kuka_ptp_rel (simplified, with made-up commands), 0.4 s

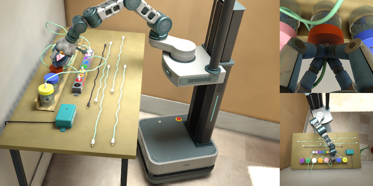R joints 41 -57 42 76 15 34 -31, 772 -17 133, 49 -8 -87, 72 59 35, 6, tips 0 -11 154, 9 0 154, 0 14 156, -17 0 157. Torso joints 581. Base. Camera 734 1453 1049, -23 -76 -61, -97 24 6

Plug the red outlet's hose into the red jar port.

PTP_REL {A1 8.43, A2 -9.01, A3 -9.82, A4 5.89, A5 -6.29, A6 5.05, A7 14.76}
GRIP(32.2)
SET_thumb({thumb_x 0.0, thumb_y -14.0, thumb_z 5.5})
SET_index({index_x 19.1, index_y 0.0, index_z 8.4})
SET_middle({middle_x 0.0, middle_y 20.6, middle_z 9.4})
SET_ring({ring_x -21.3, ring_y 0.0, ring_z 9.1})
